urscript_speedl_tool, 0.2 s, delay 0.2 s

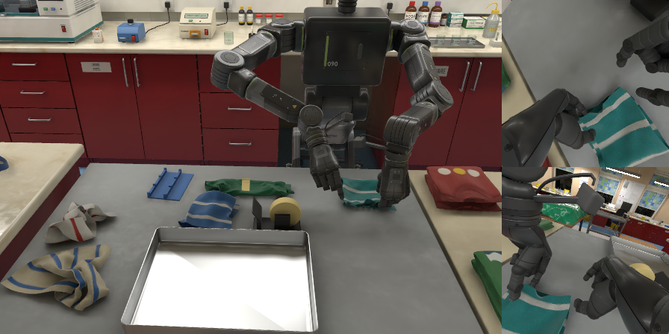R 245 656 983, 38 90 -22, -11 -19 -98, 25, tips 15 19 124, 15 75 125, 6 43 74, -10 40 66, -21 39 59. L 365 687 999, 3 82 57, 4 -58 82, 17, tips 15 -25 125, 16 -69 126, 6 -44 74, -10 -40 66, -21 -39 60. Base. Camera 1520, 0 51 86, 100 0 0

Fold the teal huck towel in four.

speedl(in_tool([-0.040, -0.042, -0.113, -0.15, -0.41, -0.27]), a=5) # right
rq_move(158) # right
set_thumb([-0.001, -0.018, 0.000]) # right
set_index([0.000, 0.015, 0.000]) # right
set_middle([0.000, 0.000, 0.000]) # right
set_ring([0.000, 0.000, 0.000]) # right
set_little([0.000, 0.000, 0.000]) # right
speedl(in_tool([-0.001, -0.027, -0.026, 0.18, -0.01, 0.00]), a=5) # left
rq_move(201) # left
set_thumb([-0.001, 0.006, 0.000]) # left
set_index([0.000, 0.000, 0.000]) # left
set_middle([0.000, 0.000, 0.000]) # left
set_ring([0.000, 0.000, 0.000]) # left
set_little([0.000, 0.000, 0.000]) # left
set_base([0.000, 0.000, 0.00])
